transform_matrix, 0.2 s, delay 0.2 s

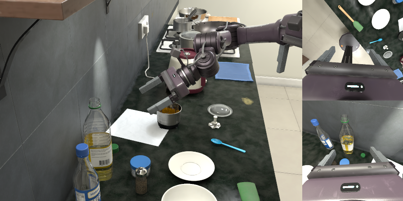R 591 -397 1151, 80 -35 -50, -36 -93 7, 110. L 373 -50 1304, 0 0 -100, 0 -100 0, 110. Camera 1090 353 1635, -50 -73 -48, -83 56 0
right matrix: 0.488 -0.358 0.796 0.591 -0.119 -0.931 -0.346 -0.397 0.865 0.074 -0.497 1.151; gripper: 0.110
left matrix: 1.000 0.000 -0.002 0.373 0.000 -1.000 0.003 -0.050 -0.002 -0.003 -1.000 1.304; gripper: 0.110

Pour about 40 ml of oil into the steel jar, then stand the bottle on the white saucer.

right matrix: 0.324 -0.492 0.808 0.656 -0.168 -0.871 -0.462 -0.383 0.931 0.014 -0.365 1.120
left matrix: 1.000 0.001 -0.002 0.373 0.001 -1.000 0.002 -0.049 -0.002 -0.002 -1.000 1.305
